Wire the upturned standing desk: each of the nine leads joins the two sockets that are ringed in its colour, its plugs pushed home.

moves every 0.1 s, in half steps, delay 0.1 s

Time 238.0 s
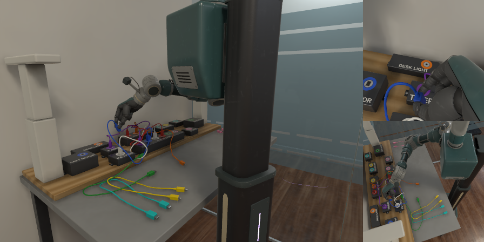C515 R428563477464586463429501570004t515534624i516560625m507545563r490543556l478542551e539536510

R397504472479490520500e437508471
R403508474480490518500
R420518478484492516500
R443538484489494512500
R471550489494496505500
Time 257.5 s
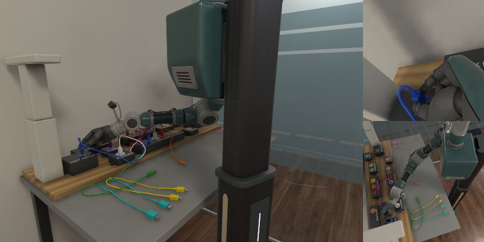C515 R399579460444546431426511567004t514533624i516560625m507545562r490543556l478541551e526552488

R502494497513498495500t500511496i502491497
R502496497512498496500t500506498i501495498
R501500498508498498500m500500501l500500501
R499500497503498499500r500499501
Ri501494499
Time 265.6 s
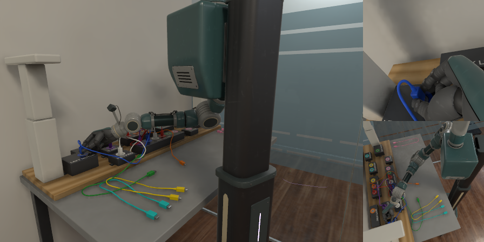C515 R400583459444553436427506569001t519537623i516562625m506545563r490543556l478541551e527555485

hold
R507528493
hold
R506528495
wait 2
R503522495t500518493i502480492
R502514497t499500500i500499500
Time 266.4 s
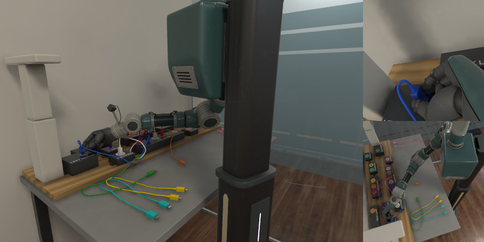C515 R400583459444553436427506569001t519537623i516562625m506545563r490543556l478541551e527555485

R502508497t500499500i500501500
R499500497t500499500i501501500
R497482498t500499500i501501500e495490511
R496470499t500498500i500502500
R497468501t500497500i500503500
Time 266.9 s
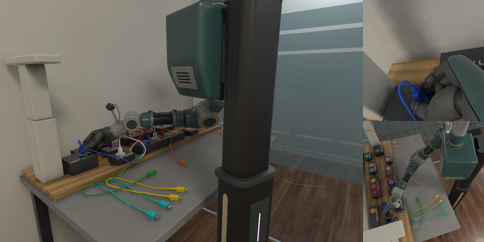C515 R400581459445554436428507569006t519534624i517565626m506545563r490543556l478541551e526554486

R497472501t500497499i500502499
R498482499i500500499
Rt498497500i499499500m500499505r500498503l500500503
Rt498497501m500500506r500499503l500499503
Rt497497501m500500506r500498506l501498506
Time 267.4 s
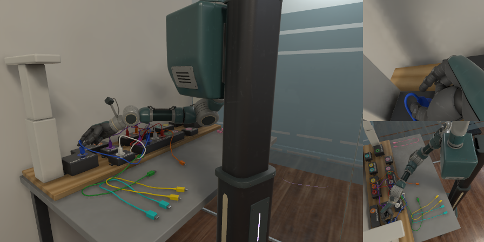C515 R400577460445554436428507569010t518530623i516567625m506544566r490542558l478541552e526553488

Rt498499501i500498500m500500507r500498508l501498507
R499502497t499503501i500495500r500499506
R499504497
Rt500505500i500495500
Rt499505500i500495500
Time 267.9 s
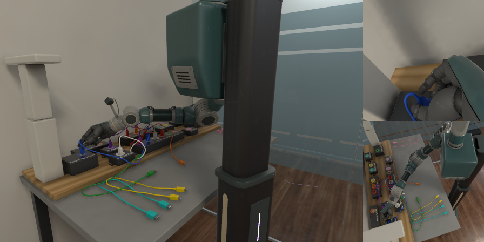C515 R399577459445554436428507569007t516530625i516562626m506544574r490540566l479539560e525553488

R502506497t499500500i500495500
R506512495t499501500i500497500
R509516494t500506498i501495498m500500499r500500499l500500499
R509518494t500512496i502490496m500500497r500500497l500500497
R509516494t500515495i502486495
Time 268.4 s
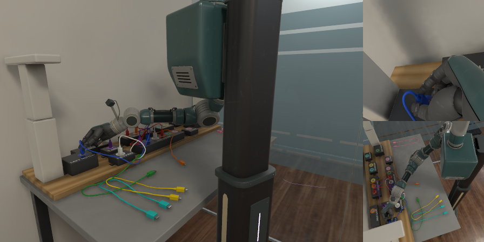C515 R400578459445554436428507569005t516532625i516560626m506544574r490540565l479539559e526554487

R508518496m500500497r500500497l501500497
R507518493t500513496m500500497r500500497l501501497
R506520492m500500497r500500497
Rm500500497r500500497l500500498
R502518494m500500497r500500497l500500498
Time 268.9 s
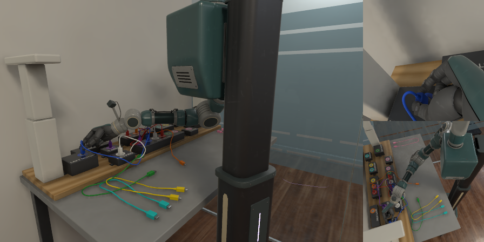C515 R401579458444553436428506569004t516533624i516560626m506544569r490540560l479540555e527555486

hold
R502516497m500500497r500501498l500501498
R501514498
R500512500
R498508499m500501498r499501499l500501499
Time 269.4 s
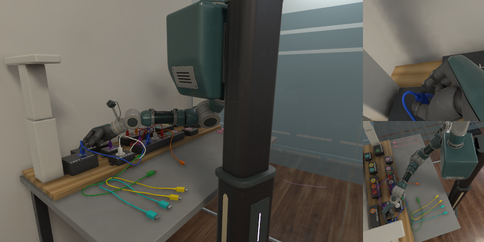C515 R401579459444553436428506569004t516533624i516560626m506544564r491541557l479541552e527554486

R497508501
hold
Rr500501499
R501508498
hold
Rt500510497i502490496
R501506498t500503499i501496499
